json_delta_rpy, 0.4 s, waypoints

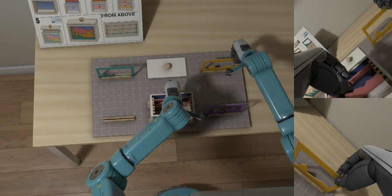R 623 -209 123, 0 0 -100, 100 -3 0, 0, tips 15 40 124, 21 54 125, 4 54 125. L 490 43 145, 5 0 -100, -100 3 -5, 11, tips 15 -34 124, 21 -59 125, 4 -60 125. Base. Camera 93 176 1429, 30 -3 -95, -10 -99 0

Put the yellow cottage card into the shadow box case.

{"right": {"position": {"x": 0.1, "y": 0.1, "z": 0.0}, "thumb": {"thumb_x": 1.0, "thumb_y": 6.0, "thumb_z": -1.5}, "index": {"index_x": -0.9, "index_y": -3.9, "index_z": -1.2}, "middle": {"middle_x": 0.2, "middle_y": -2.9, "middle_z": -1.2}}, "left": {"position": {"x": -2.6, "y": 0.3, "z": 0.2}, "grip": 0.14, "thumb": {"thumb_x": 0.1, "thumb_y": 0.5, "thumb_z": -0.1}, "index": {"index_x": 0.0, "index_y": -2.2, "index_z": 0.3}, "middle": {"middle_x": 0.0, "middle_y": -1.3, "middle_z": 0.1}}, "base": {"forward": 0.0, "left": 0.2, "turn_left": 0.0}}
